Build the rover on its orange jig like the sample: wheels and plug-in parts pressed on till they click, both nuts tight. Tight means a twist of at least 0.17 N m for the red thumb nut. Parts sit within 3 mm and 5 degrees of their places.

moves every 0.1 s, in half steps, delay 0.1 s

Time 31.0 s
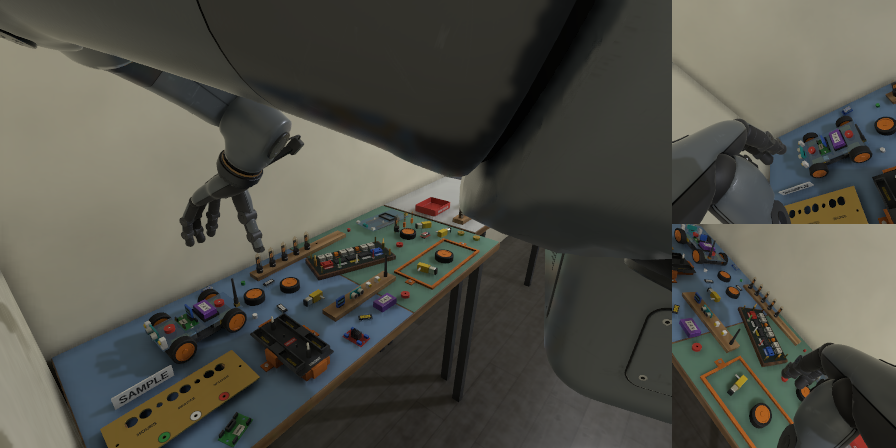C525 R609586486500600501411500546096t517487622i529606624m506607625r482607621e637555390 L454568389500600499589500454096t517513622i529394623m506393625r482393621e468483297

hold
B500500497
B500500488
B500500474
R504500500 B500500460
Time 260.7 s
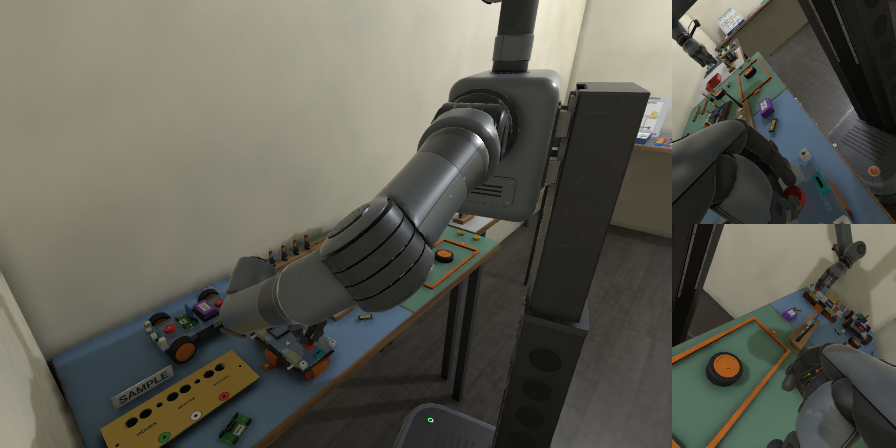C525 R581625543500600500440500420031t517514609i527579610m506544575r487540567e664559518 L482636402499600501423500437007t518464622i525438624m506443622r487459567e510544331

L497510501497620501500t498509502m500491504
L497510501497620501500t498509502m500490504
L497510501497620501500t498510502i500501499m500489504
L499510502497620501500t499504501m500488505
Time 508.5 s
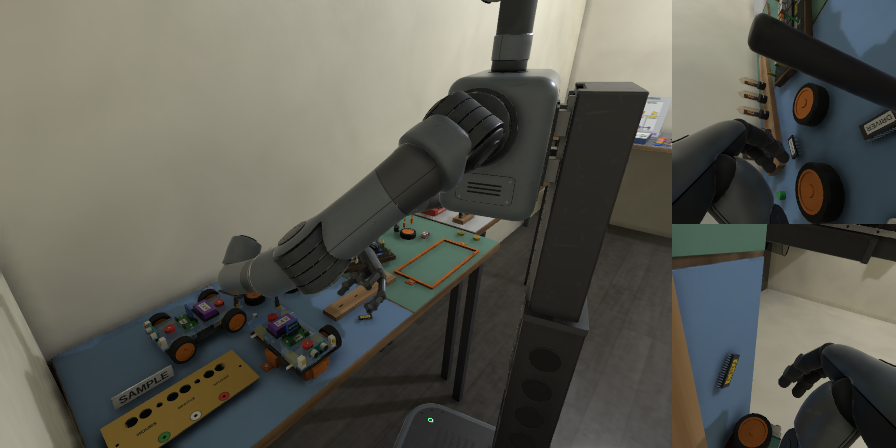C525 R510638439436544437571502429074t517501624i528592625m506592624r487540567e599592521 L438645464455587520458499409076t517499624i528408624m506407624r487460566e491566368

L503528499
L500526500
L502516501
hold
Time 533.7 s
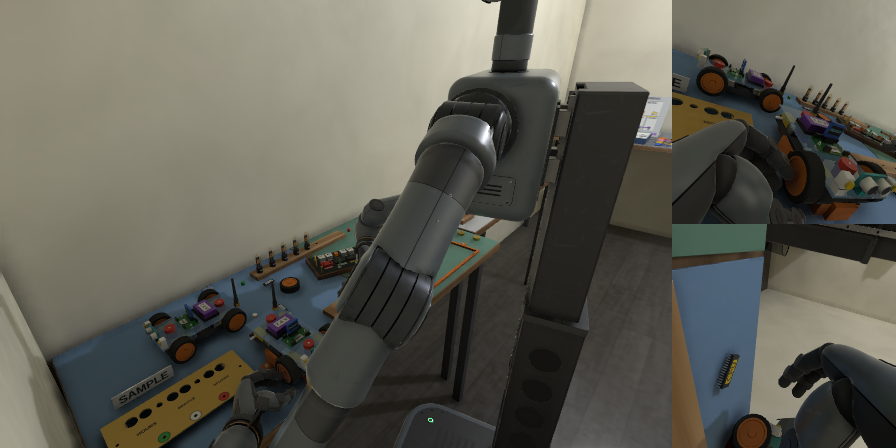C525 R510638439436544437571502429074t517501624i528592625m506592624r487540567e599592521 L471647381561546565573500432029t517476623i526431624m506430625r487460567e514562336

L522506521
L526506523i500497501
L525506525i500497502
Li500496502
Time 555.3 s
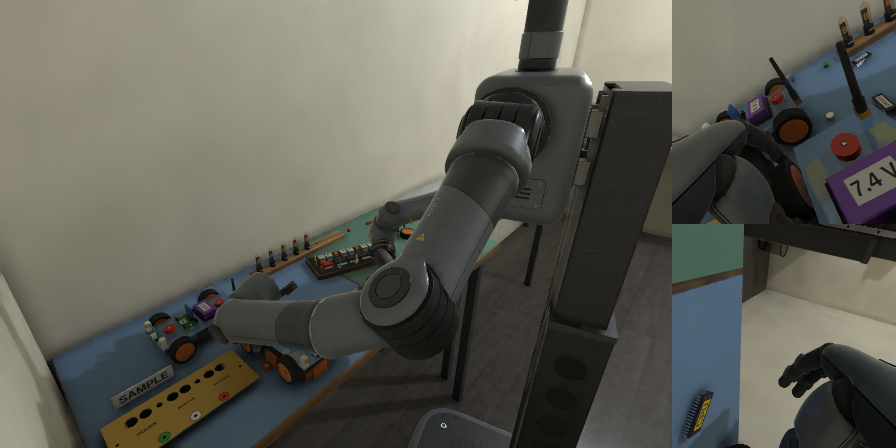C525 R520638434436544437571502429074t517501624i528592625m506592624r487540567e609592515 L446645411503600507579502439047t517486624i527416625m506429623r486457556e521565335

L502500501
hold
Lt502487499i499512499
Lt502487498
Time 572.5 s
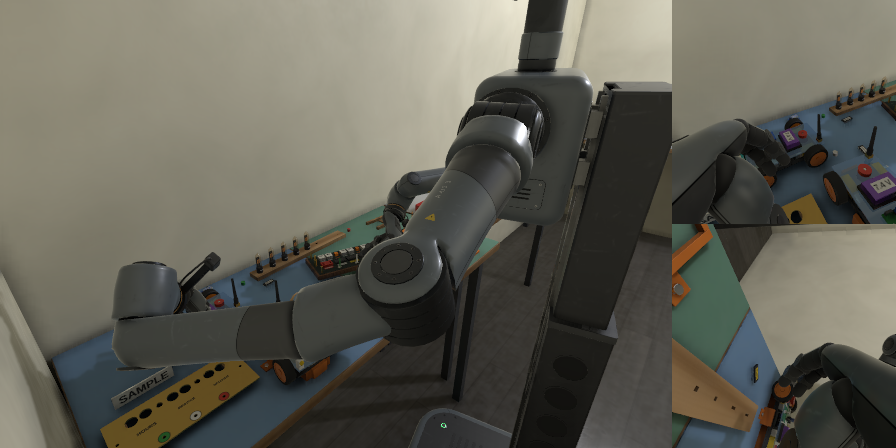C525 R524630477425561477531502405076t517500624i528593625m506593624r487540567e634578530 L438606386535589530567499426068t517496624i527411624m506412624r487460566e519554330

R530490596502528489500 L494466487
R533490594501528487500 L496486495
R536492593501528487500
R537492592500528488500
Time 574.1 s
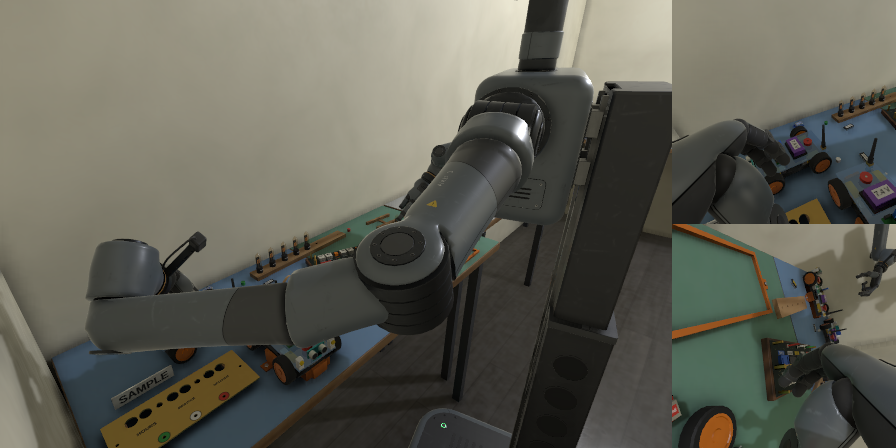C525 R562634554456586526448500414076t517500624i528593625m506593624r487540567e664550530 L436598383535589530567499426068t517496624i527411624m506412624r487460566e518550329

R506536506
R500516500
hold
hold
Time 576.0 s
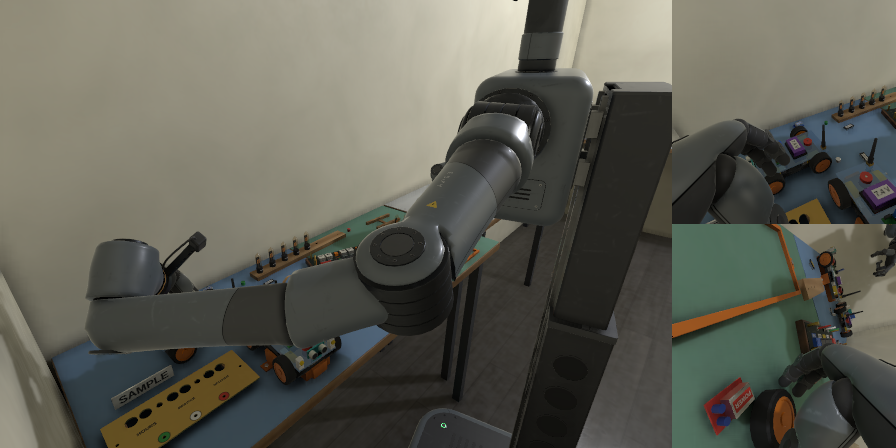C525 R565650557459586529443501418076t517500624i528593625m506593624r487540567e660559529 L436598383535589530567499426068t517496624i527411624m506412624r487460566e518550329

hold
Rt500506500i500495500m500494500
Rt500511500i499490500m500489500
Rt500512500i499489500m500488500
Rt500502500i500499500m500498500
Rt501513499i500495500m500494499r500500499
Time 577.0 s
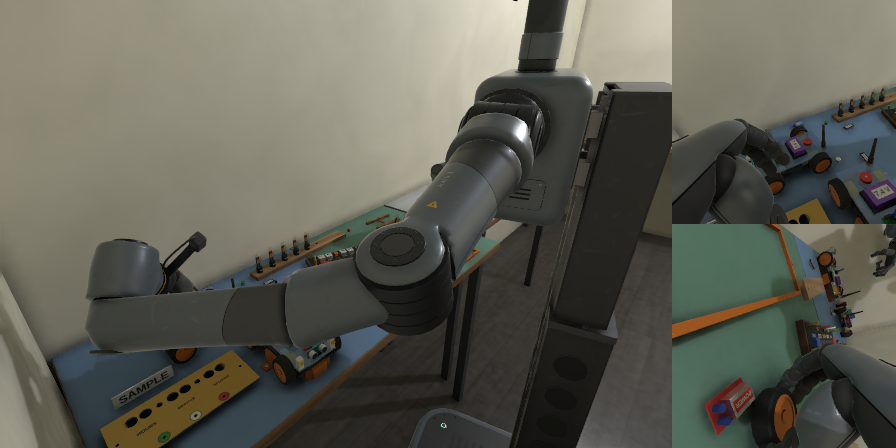C525 R565650557459586529443501418052t516514623i527583625m506583624r487540564e660559529 L436598383535589530567499426068t517496624i527411624m506412624r487460566e518550329

Rt506548482i498472494m500472492r500500497
Rt506542487i498476496m500476494r500500497
Rt505535490i498480497m500480495r500500497
Rt504528494i499484498m500484497
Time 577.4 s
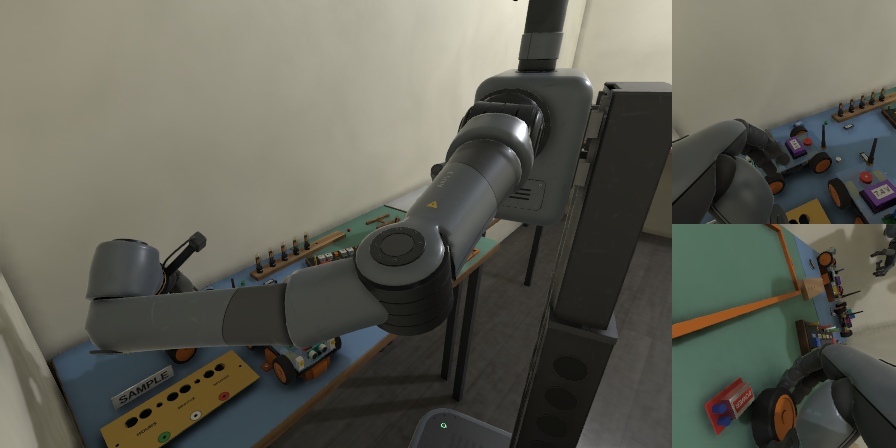C525 R565650557459586529443501418052t516514624i527582625m506582624r487540561e660559529 L436598383535589530567499426068t517496624i527411624m506412624r487460566e518550329

R502498501t503520497i499488499m500488498r500501497
R503494499t502512499i499492500m500492499
R505488496t501508500i500495500m500494500r500501498
R508478495t501510499i500494499m500494499r500501499
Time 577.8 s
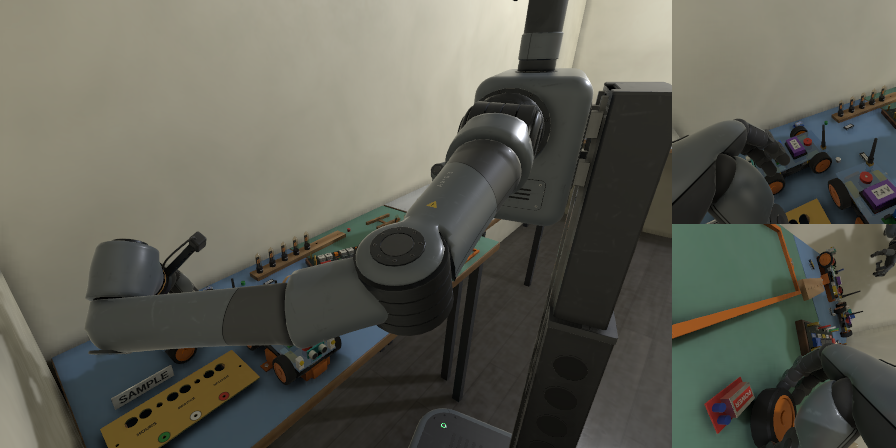C525 R565650557459586529443501418053t517512624i527582625m506582624r487541557e661559529 L436598383535589530567499426068t517496624i527411624m506412624r487460566e518550329

R509466496t501520497i499491499m500490498r500501500
R508454498t503534492i499484498m500484496r500500502
R500438496499502497500t505549483i498475495m500476492r500500501
R491418488499506494500e512426519
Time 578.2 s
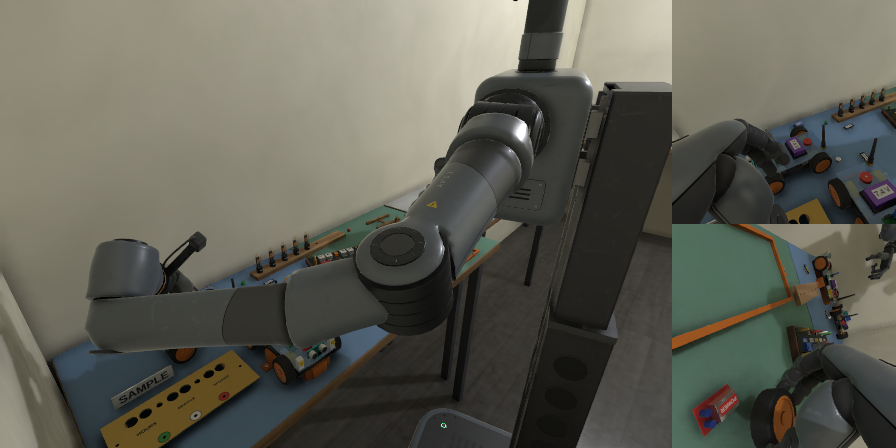C525 R567643556459586529443501418053t517512624i527582625m506581625r487542557e664554529 L436598383535589530567499426068t517496624i527411624m506412624r487460566e518550329

R478416475495514490500t504545486i498476496m500477493r500501499e497412531
R460432459489522484500t504540489i498479497m500479495
R447448448487528480500t503533492i499483498m500483496
R442456445486530482500t503525495i499487499m500487497r500500499
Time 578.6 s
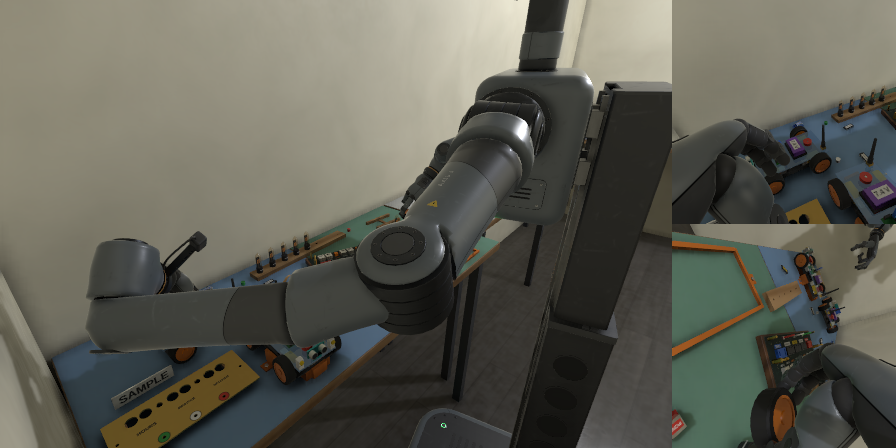C525 R562627551469590529435502424052t517513624i527582625m506581624r486543557e663536535 L436598383535589530567499425068t517496624i527411624m506412624r487460566e518550329

R443464443483530482500t502517497i499491499m500490498
R447468446483530482500t501512499i499493500m500493499
R449470445482530484500t501511499i500494500m500494499
R451472446481530486500t501517498i499491499m500491498r500500501
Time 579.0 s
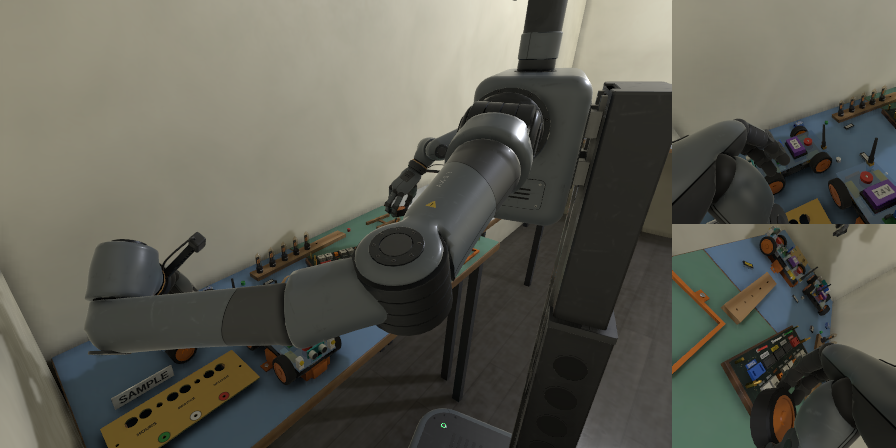C525 R551619539488597523421505439053t517512623i527582625m506581625r486543556e655535541 L436598383535589530567499426068t517496624i527411624m506412624r487460566e518550329

R449474445481528486500t502528495i499487498m500487497
R449476445480528487500t503541490i498480497m500480495
R449476445479528489500t504543487i498479496m500479494
R452478444479528489500t504542488i498479497
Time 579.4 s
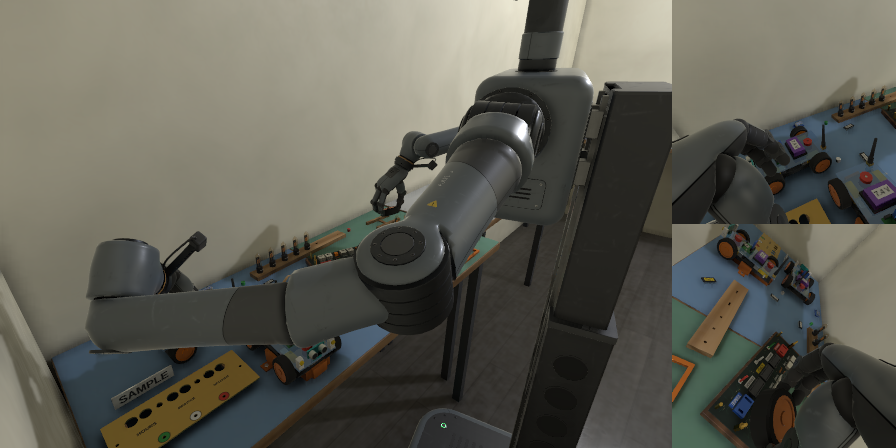C525 R541614526502599510410506456052t517512623i527581625m506581624r486543557e648548542 L436598383535589530567499426068t517496624i527411624m506412624r487460566e518550329

R454478445479530489500t504539490i499481497m500481495
R453480447478530491500t504535492i499483498m500483496
R451480446476528492500t503529494i499486498m500486497r500500499
R452482444476528492500t503522497i499489499m500489498
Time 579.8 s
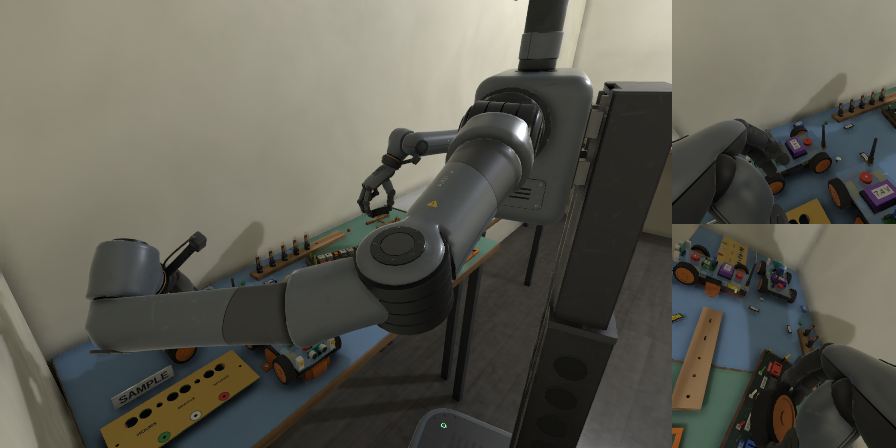C525 R531609514510599492403508476052t516513624i527582625m506581624r486543557e636560542 L436598383535589530567499426068t517496624i527411624m506412624r487460566e518550329

R454482445476528492500t503517498i499492500m500491499
R456482446477528495500t502515498i500493499m500492498
R456484446476530497500t501517498i499492499m500491498
R456486446475530499500t502525496i499487499m500487497r500500501
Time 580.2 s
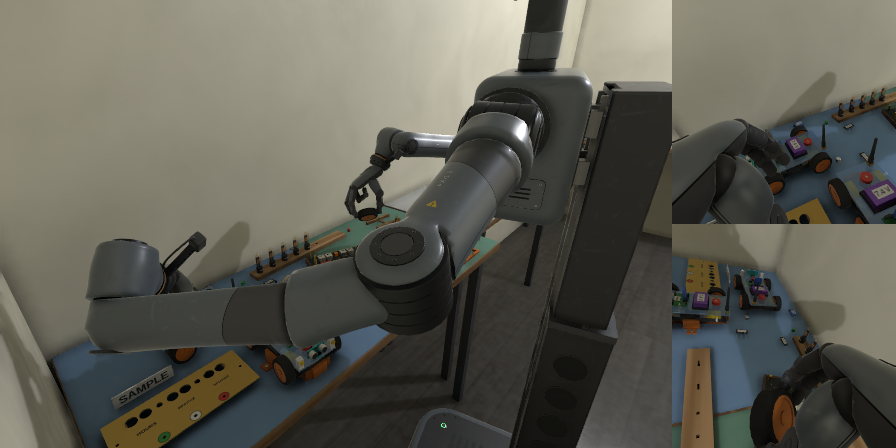C525 R520605502512595473401511495053t517512624i527582625m506581625r486543556e625569540 L436598383535589530567499426068t517496624i527411624m506412624r487460566e518550329

R455484448477528500500t503537491i499481498m500482496
R456484446476528501500t503540489i498480497m500480495
R457486447476528501500t503540489i498480497
R459488449477528502500t504539490
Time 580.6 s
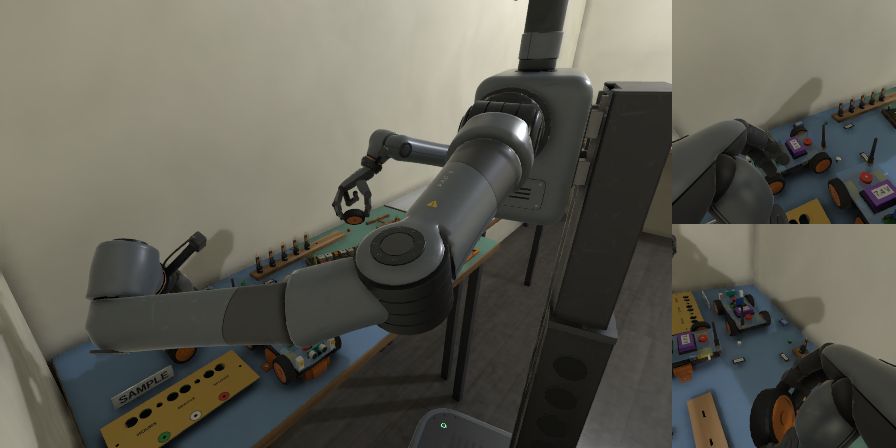C525 R510602490505589454402513514052t517513624i527582625m506581625r486543557e616578534 L436598383535589530567499426068t517496624i527411624m506412624r487460566e518550329

R465488454479524503500t504535491i499482497m500482495
R475492465483518504500t504530494i499485498m500485496r500500499
R485496479492512502500t503524496i499488499m500488497
R494498491497506501500t502520497i499490499m500489498
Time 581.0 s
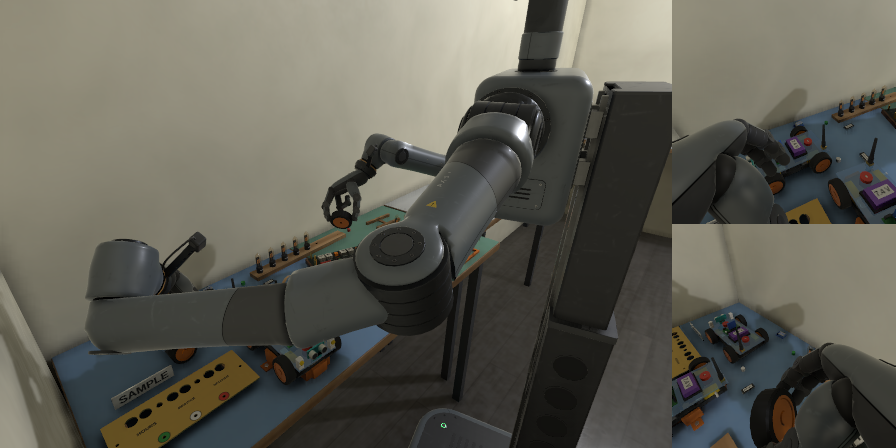C525 R502599479494580441405514529052t517513624i527582625m506581625r486543557e611584526 L436598383535589530567499426068t517496624i527411624m506412624r487460566e518550329

Rt502518497i499491499m500491498
Rt501518498
Rt502524497i499488499m500488498
R500504500t503534493i499483498m500483496r500500501 L500504500
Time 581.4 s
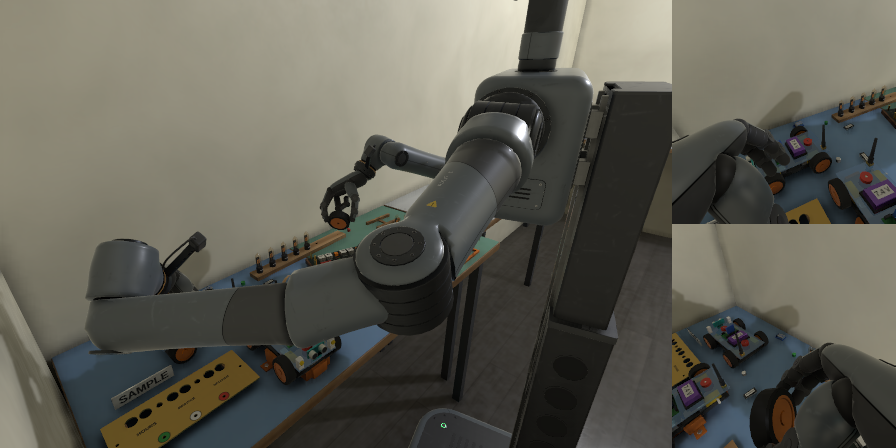C525 R501599478492580440406515531053t517512623i527582625m506581625r486543556e611585525 L436598383535589530567499426068t517496624i527411624m506412624r487460566e518550329

R500514500t503539490i499481497m500481495e500518496 L500514500e501520503
R500528500i499480497e500534496 L500528500e499536502
R500542500e501542498 L500542500e500542500
R500552500t504536491i499482497m500482495e504544498 L498552499e499544502
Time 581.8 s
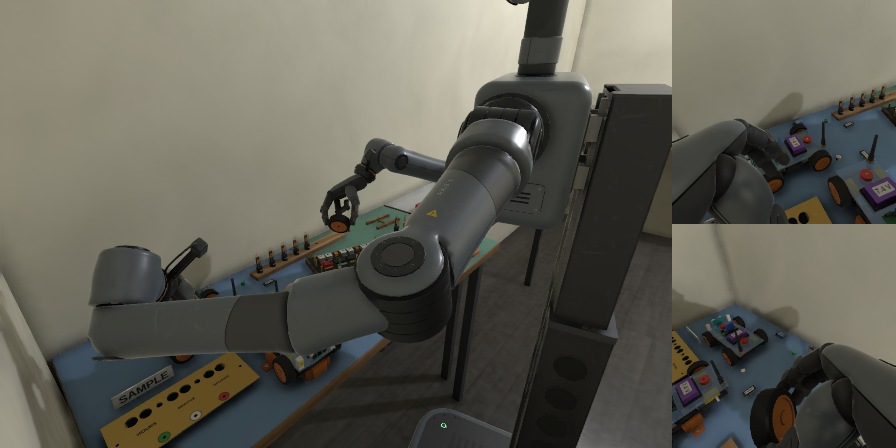C525 R501603478492580440406514531052t516513624i527582625m506581625r486543557e611589525 L436602383535589530567499425068t517496624i527411624m506412624r487460566e518554330

R502552501t504532493i499483498m500484496e504544498 L500550500e499546502
R500542500t504530494i499485498m500485496r500500499e500542500 L502542501e500544500
R500536500t503527495i499486499m500486497e499540502 L502538501e500540500
R500540500t502523496i499488499m500488497e500540500 L500540500e500540500
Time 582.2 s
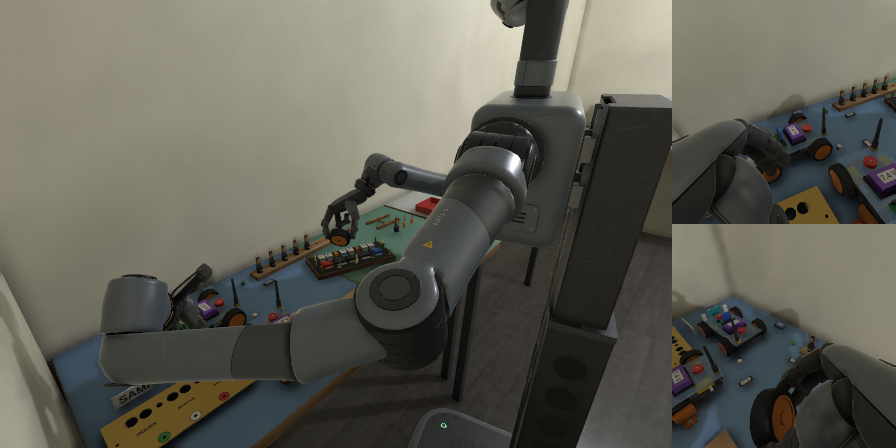C525 R501613478493580440406514531052t517513624i527582625m506581625r486543557e611598524 L436612383535589530567499426068t517496624i527411624m506412624r487460566e518564330

R500540500t502522497i499489499e500540500 L500540500e500540500
R500538500t502521497m500489498e500540500 L500538500e500538500
R500536500t502524496i499488499m500488497e500540500 L500536500e500538500
R500532500t503529494i499486498m500486496e499540502 L500532500e500536500
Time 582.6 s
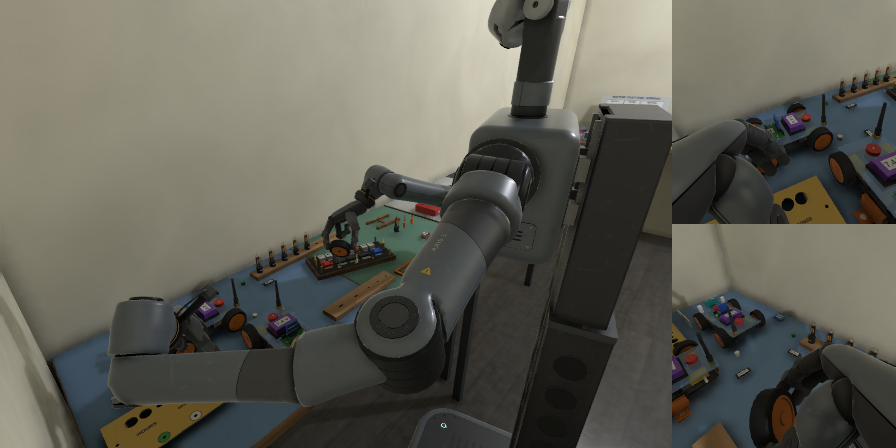C525 R501622478492580440406514531053t517512624i527582625m506581625r486543556e611607524 L436621383535589530567499426068t517496624i527411624m506412624r487460566e518572330

R502522501t503533493i499483498m500483496e495534504 L500522500e499530497
Rt503536491i499482497m500482495
R500500500
Rt503535492m500483496
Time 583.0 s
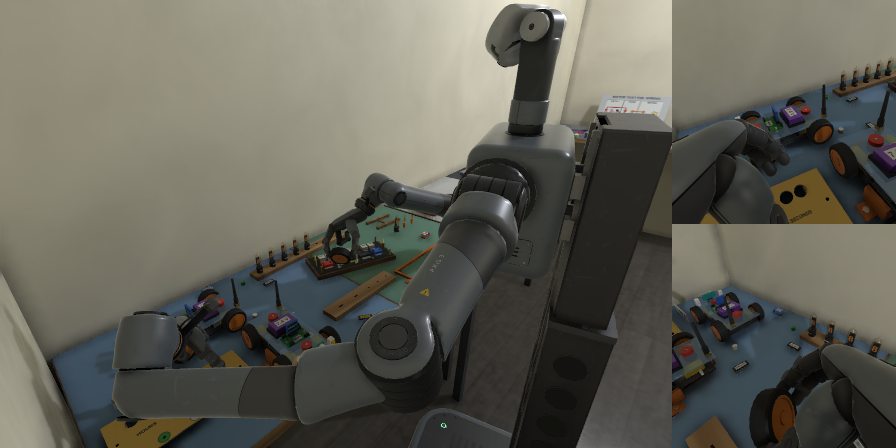C525 R501627478493580440406515531052t517513624i527582625m506581624r486543556e611614525 L436626383535589530567499425068t517496624i527411624m506412624r487460566e518578329

Rt503533493i499484498m500484496 L503502499
Rt503530493i499485498m500485496
R498502496498502499500t503527495i499487499m500487497
R492506483494506501500t503524496i499489499m500488498
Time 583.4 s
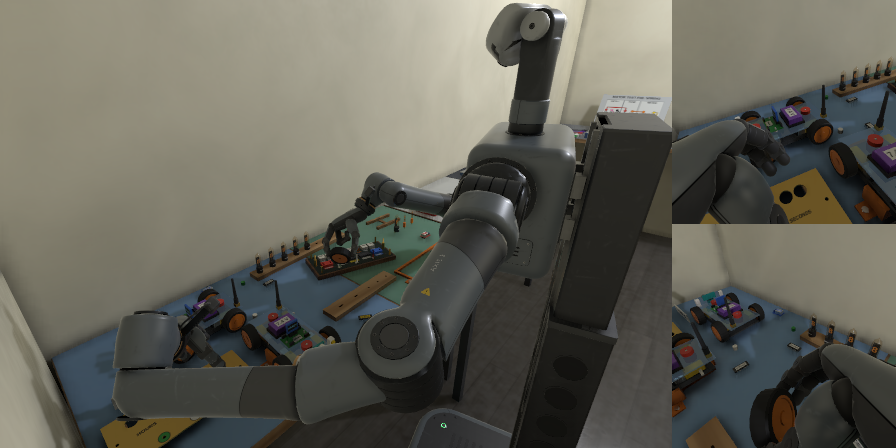C525 R501626478492580440406514531052t516512624i527581625m506581624r486543556e611613525 L436626383535589530567499426068t517496624i527411624m506412624r487460566e518578329

R483510466491512504500t503523497m500489498
R474516451485518505500
R466518441482524506500t502523496m500488497
R463522439480526506500t502526495i499487499m500487497
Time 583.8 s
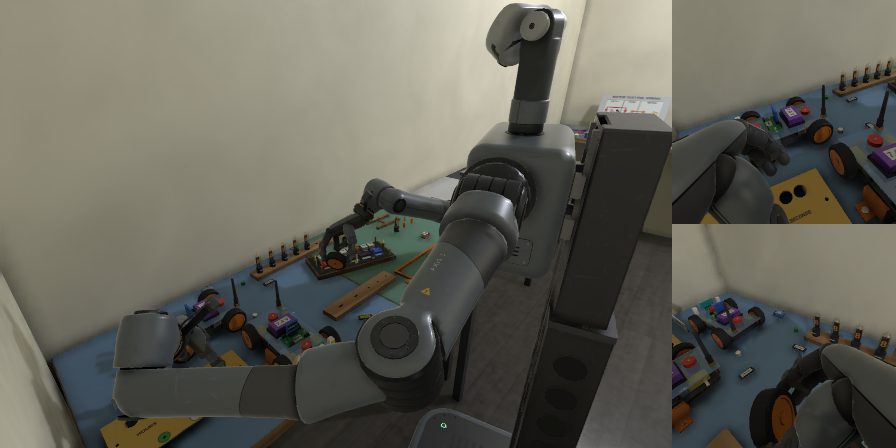C525 R497628472486575436409515538053t517512624i527582625m506581625r486543556e609617519 L436626383535589530567499426068t517496624i527411624m506412624r487460566e518578329

R460522440480526509500t503531493i499485498m500485496
R460526442480526509500t503536491i499482497m500482495
R461526445480526509500t503536491i499481497e496522422
R462528448482528510500t503535491i499482497e495514440
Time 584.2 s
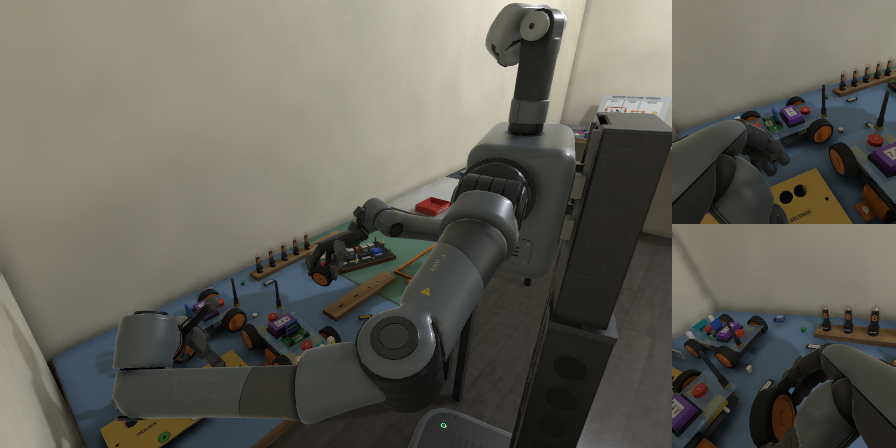C525 R488633459469564430416517552052t517513624i527582625m506581625r486543556e607624502 L436626383535589530567499426068t517496624i527411624m506412624r487460566e518578329

R462528451484528511500t503533493i499483498m500483496e493508455
R466532456483526513500t503529494i499485498m500485496e492506460
R471534463485522512500t502526495i499487499m500487497e493504462
R481534474490514508500t502522496i499489499m500489497e494502475
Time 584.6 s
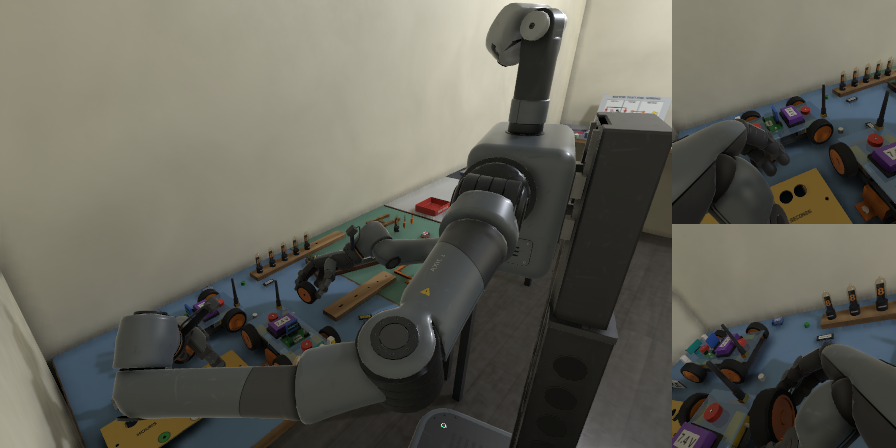C525 R479639448451552430426519565052t517513624i527582625m506581625r486543556e606627491 L436626383535589530567499426068t517496624i527411624m506412624r487460566e518578329

R489528484492508505500t502520497i500490499m500490498e495500490
R496518495e497500498
Rt502525496i499487499m500487497
Rt503530494i499485498m500485496
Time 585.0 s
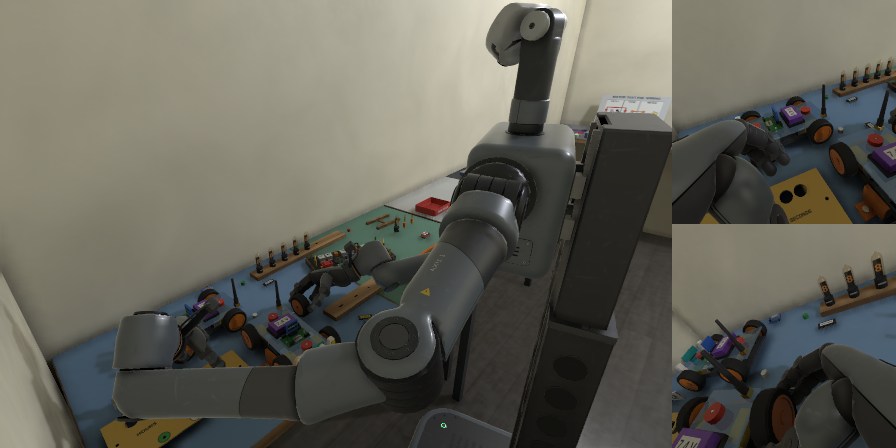C525 R476645444444546431430520569053t517512624i527582625m506581624r486543556e604627488 L436626383535589530567499426068t517496624i527411624m506412624r487460566e518578329

Rt503534492i499483498m500483496
R500500500500502500500t503535492i499482498 L500500500
R499504497500506500500t503534492i499483498e501502491
R499508494501508503500t503533493e500502488
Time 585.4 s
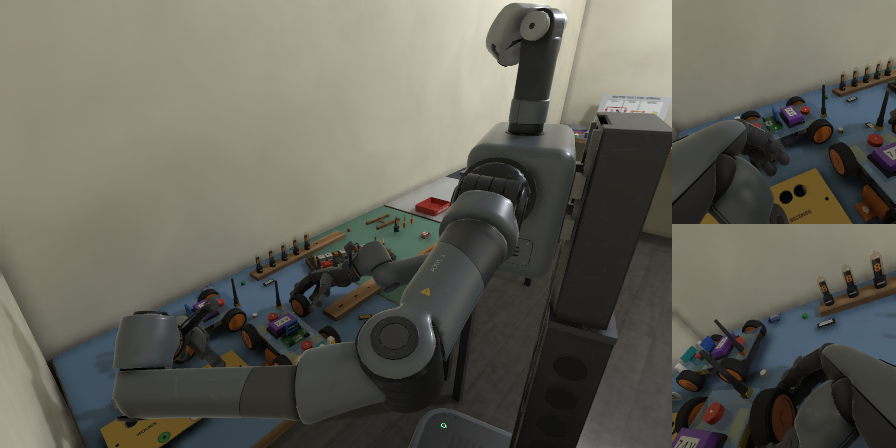C525 R476645444444546431431520569052t517513624i527582625m506581624r486543556e605627488 L436626383535589530567499426068t517496624i527411624m506412624r487460566e518578329

R496512491501510503500t503531493i499484498m500484496e499500483
R495512490499510502500t503529494i499485498m500485497e497500482
R494508491t503527495i499487498m500487497e493500493
R494502494t503525495e489498507
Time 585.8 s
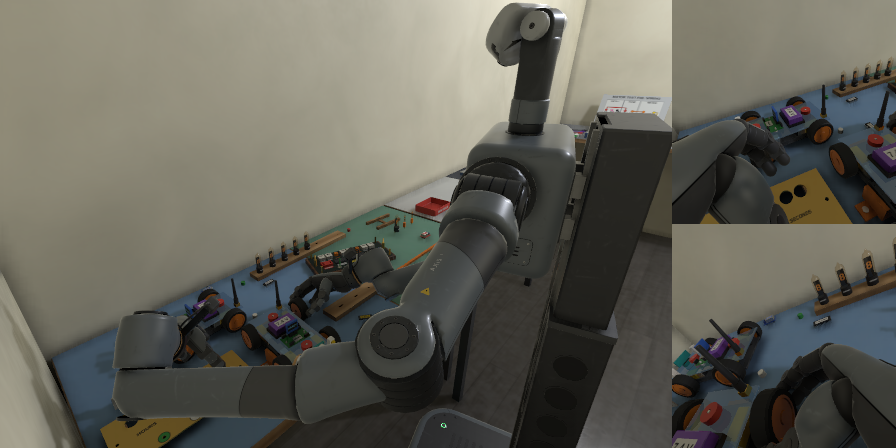C525 R475647442439545435435519574052t516513624i527582625m506581624r486543556e604627484 L436626383535589530567499426068t517496624i527411624m506412624r487460566e518578329

R495496497t503525496i499488499m500488497e489496514
R498496496t503524496e490496515
R500496496t503525496i499487499m500487497e490498515
R498496496t502527495e489498517
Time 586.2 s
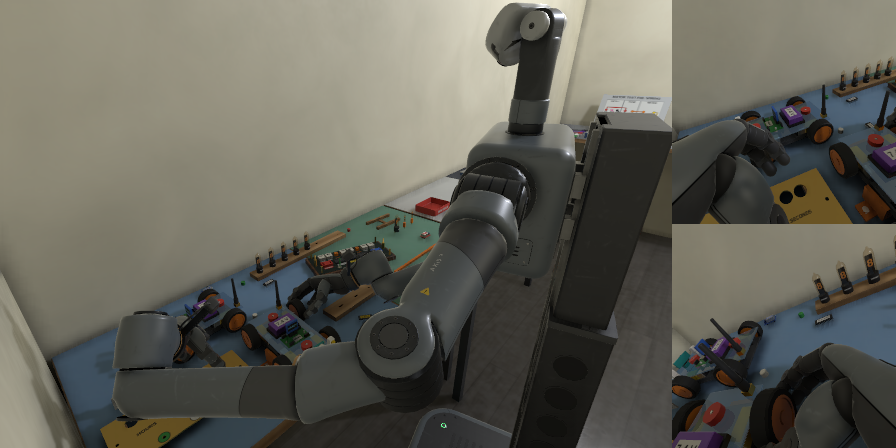C525 R474647441438545435436519574052t517512624i527582625m506581624r486543556e602627487 L436626383535589530567499426068t517496624i527411624m506412624r487460566e518578329

R498498496t502528495i499485499m500486497e488496516
R496500495t503529494i499485498e488496511
R494500494i499485498m500485496
R494500494i499485498
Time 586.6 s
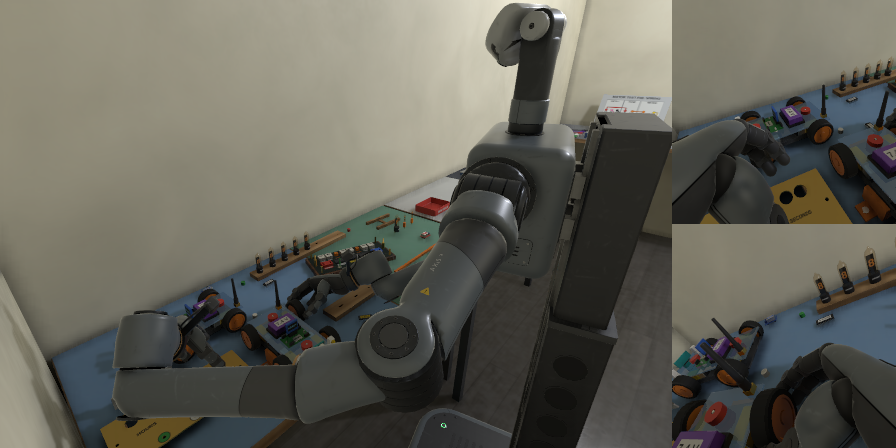C525 R474647441438545435436519574052t516513623i527582625m506581624r486543556e600626490 L436626383535589530567499425068t517496624i527411624m506412624r487460566e518578329

hold
hold
hold
R491500499500492500500
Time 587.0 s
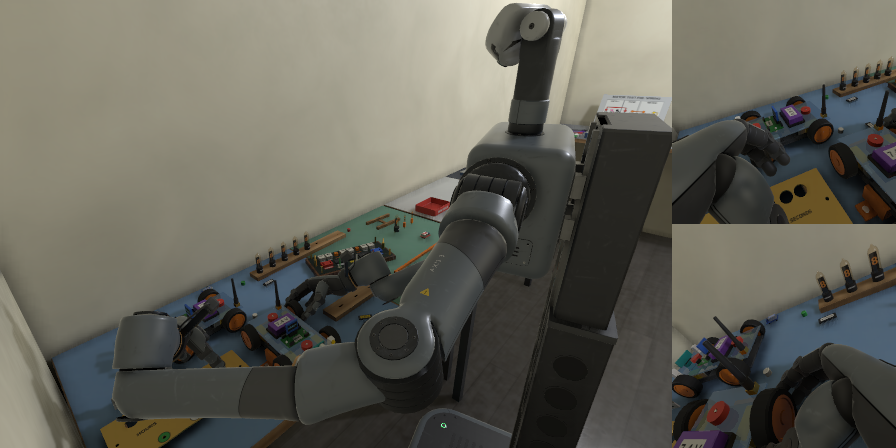C525 R473647440438545435436519574052t517513623i527582625m506581624r486543556e599626489 L436626383535589530567499426068t517496624i527411624m506412624r487460566e518578329

R482502496500486500500
R482502496500486500500
R487502494
R493500496502496501500t504528495i499486498m500486497
